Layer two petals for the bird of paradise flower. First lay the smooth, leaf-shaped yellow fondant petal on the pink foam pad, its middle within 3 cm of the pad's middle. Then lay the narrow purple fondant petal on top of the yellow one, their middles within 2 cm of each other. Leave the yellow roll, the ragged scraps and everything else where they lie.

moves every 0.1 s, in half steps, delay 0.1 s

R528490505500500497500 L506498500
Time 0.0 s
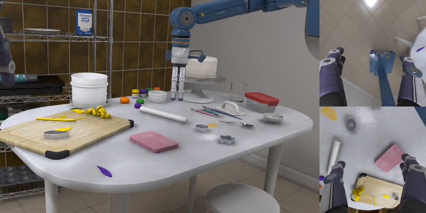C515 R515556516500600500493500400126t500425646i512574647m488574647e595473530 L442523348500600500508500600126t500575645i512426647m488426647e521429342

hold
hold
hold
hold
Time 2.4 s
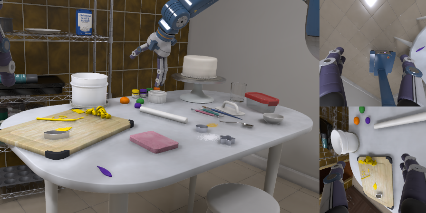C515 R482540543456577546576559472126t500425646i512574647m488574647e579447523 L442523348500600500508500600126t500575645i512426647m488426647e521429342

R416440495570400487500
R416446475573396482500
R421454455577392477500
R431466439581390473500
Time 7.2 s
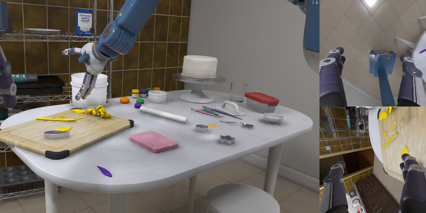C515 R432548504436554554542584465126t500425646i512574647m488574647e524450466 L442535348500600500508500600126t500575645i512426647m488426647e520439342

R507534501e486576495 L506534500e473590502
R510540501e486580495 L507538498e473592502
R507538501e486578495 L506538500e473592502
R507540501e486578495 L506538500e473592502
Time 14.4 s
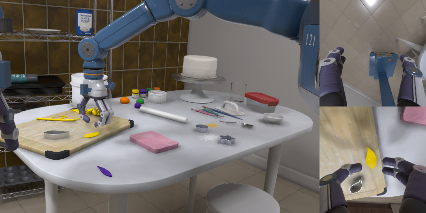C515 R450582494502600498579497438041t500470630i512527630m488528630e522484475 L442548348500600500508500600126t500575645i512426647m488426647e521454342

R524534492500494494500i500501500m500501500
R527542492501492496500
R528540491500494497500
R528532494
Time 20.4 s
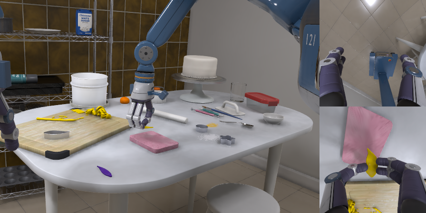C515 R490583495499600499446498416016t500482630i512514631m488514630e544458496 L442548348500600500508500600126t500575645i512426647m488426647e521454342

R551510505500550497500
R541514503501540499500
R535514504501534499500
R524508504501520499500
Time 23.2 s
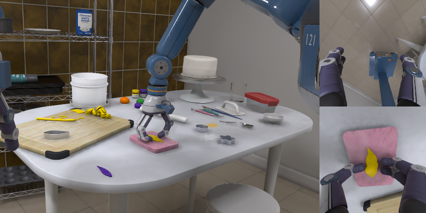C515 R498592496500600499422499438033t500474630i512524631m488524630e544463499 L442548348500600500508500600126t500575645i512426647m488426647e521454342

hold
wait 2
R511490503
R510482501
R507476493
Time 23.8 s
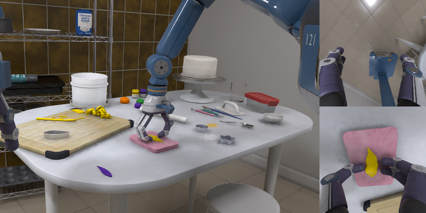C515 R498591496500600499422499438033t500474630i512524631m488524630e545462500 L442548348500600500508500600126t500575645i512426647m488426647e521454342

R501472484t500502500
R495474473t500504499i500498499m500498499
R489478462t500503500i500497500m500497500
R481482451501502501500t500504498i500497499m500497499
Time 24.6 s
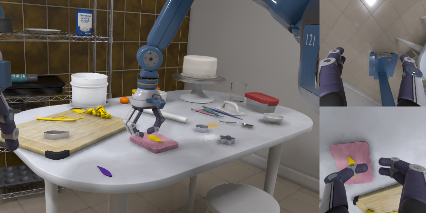C515 R488584478499600500421500439023t500480628i512520630m488520630e534454475 L442548348500600500508500600126t500575645i512426647m488426647e521454342

R456492410
R457494412m500501501
R459496413
R463498423
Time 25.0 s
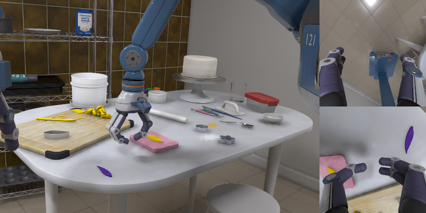C515 R479583460499600500421500439025t500478629i512520630m488521630e528456454 L442548348500600500508500600126t500575645i512426647m488426647e521454342

R466502429 L506498500
R472504440
R476504447497500503500
R482504458
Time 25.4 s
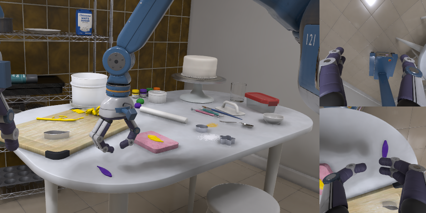C515 R472583446499600500421499439025t500478629i512520630m488521631e526460442 L442548348500600500508500600126t500575645i512426647m488426647e521454342

R485504466
R494502480
hold
R504498498
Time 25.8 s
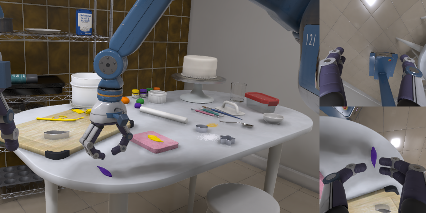C515 R469585441498600500421498439025t500478629i512520630m488521631e525462439 L442548348500600500508500600126t500575645i512426647m488426647e521454342

hold
R504500498
R503508497
R500518497
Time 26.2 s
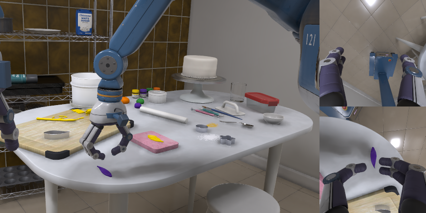C515 R469585441498600499421498439025t500478629i512520630m488521631e525462439 L442548348500600500508500600126t500575645i512426647m488426647e521454342

R500530497
R500538497499502499500
R503536497
R504528498
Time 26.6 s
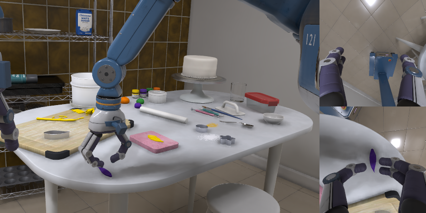C515 R468592440499600499420499440025t500478629i512520630m488521631e522468440 L442548348500600500508500600126t500575645i512426647m488426647e521454342

R504518498
R504510498
R504506498
R504504498
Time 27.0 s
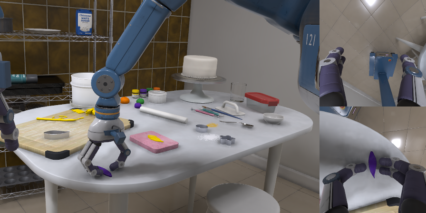C515 R468596440499600499420499440025t500478629i512520630m488521631e521471440 L442548348500600500508500600126t500575645i512426647m488426647e521454342

hold
R504502498499500501500
Rt500499501
hold
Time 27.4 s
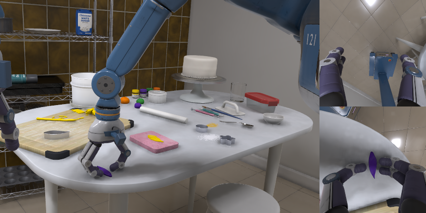C515 R468596440498600499420498440025t500478629i512520630m488521630e521471440 L442548348500600500508500600126t500575645i512426647m488426647e521454342

hold
R504498498m500501500
R504494498t500505501i500494500m500494500
Rt500500501i500499500m500499500
R503498497t500501500m500499500
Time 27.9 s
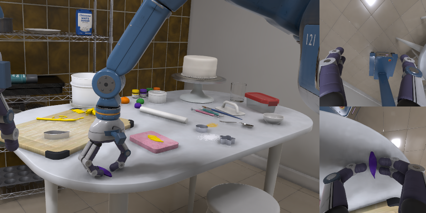C515 R468595441498600499420498440020t500480630i512518630m488518630e522470440 L442548348500600500508500600126t500575645i512426647m488426647e521454342

Rt500500499i500501500m500500499
Ri500499500m500499500
Rt500501500i500499500
hold
Rt500504500i500496500m500496500
Rt500504500i500495500m500495500
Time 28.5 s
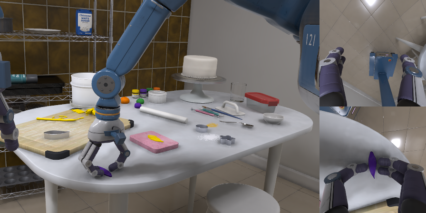C515 R468596440498600499420498440019t500482629i512517630m488517630e521471440 L442548348500600500508500600126t500575645i512426647m488426647e521454342

R504498498t500504500m500495500
Rt500503500i500495500m500495500
Rt500503500m500497500
Rt500499500i500500501m500499500
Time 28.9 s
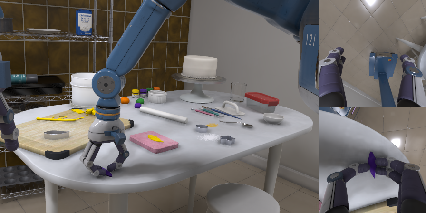C515 R468596440498600499420498440009t500486629i512512631m488512631e521471440 L442548348500600500508500600126t500575645i512426647m488426647e521454342

Rt500499500i500499500m500499500
Rt500500499
Rt500501500
hold
hold
Rm500499500
Rt500501500
hold
Ri500499500
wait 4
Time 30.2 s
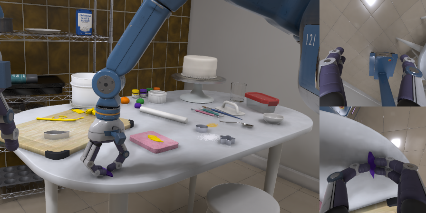C515 R468596440498600499420498440008t500486629i512511631m488511631e521471440 L442548348500600500508500600126t500575645i512426647m488426647e521454342

hold
R504498496
hold
hold
Rt500501500m500499500
Ri500499500
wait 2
R504496498
R504492498
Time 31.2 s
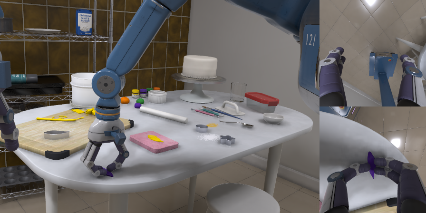C515 R468596440498600499420498440007t500486629i512511631m488510631e522470440 L442548348500600500508500600126t500575645i512426647m488426647e521454342

R504488498
R504484498i500499499
R504478498
R503472497
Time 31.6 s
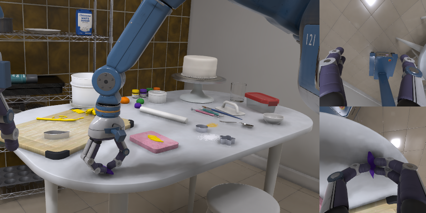C515 R468593440498600499420498440007t500486629i512510630m488510631e522468440 L442548348500600500508500600126t500575645i512426647m488426647e521454342

R506470497i500499500
R506474497
R503478497
R503486497m500499500
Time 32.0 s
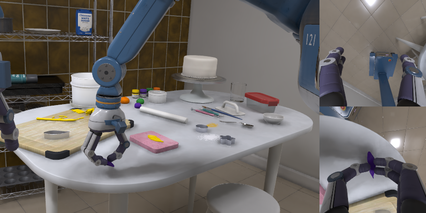C515 R468588440498600499420498440006t500486629i512510631m488510631e524465439 L442548348500600500508500600126t500575645i512426647m488426647e521454342

hold
hold
hold
R512488511500500500500
R520480525
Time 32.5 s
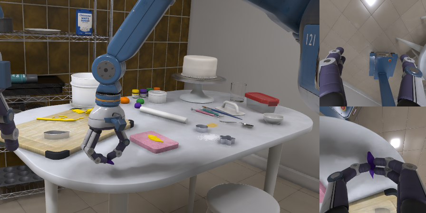C515 R468587441498600499420498440006t500486630i512510631m488509631e524463440 L442548348500600500508500600126t500575645i512426647m488426647e521454342

R526476539
R531478549500502500500
R538480564
R544482575500502500500
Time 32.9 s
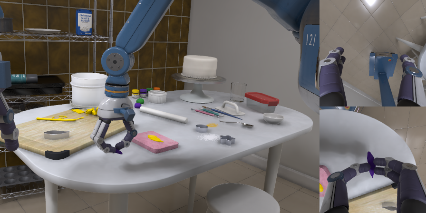C515 R474583451498600499420498440006t500486630i512510631m488509631e527457448 L442548348500600500508500600126t500575645i512426647m488426647e521454342

R551486588501502499500
R556490595501504499500
R559494601
R562498603503504500500
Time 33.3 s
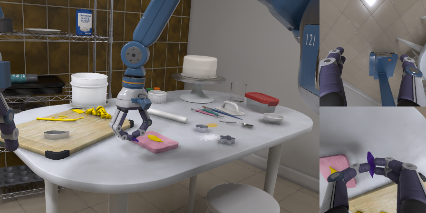C515 R484581470498600498419497442006t500486630i512510631m488509631e533452469 L442548348500600500508500600126t500575645i512426647m488426647e521454342

R560502599504504498500
R556506592
R548510580504502496500
R542512566
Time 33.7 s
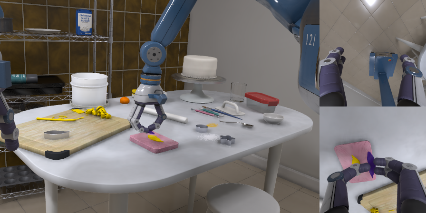C515 R494582487499600498418498443006t500486630i512510630m488509631e544455492 L442548348500600500508500600126t500575645i512426647m488426647e521454342

R536514552504504498500
R531514540
R522510524
hold
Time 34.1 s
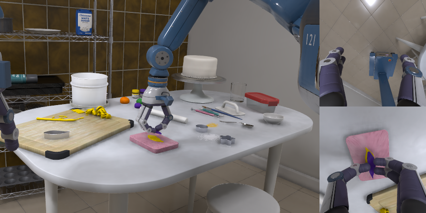C515 R498586495499600499417498444006t500486630i512510630m488509631e549459501 L442548348500600500508500600126t500575645i512426647m488426647e521454342

hold
R510496501501500499500
R511496503
hold
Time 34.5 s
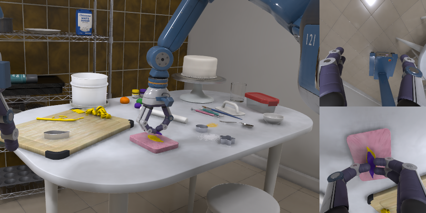C515 R498586495500600499417499444006t500486630i512510630m488509631e548459500 L442548348500600500508500600126t500575645i512426647m488426647e521454342

hold
hold
R510504504
R509514505
R509520505
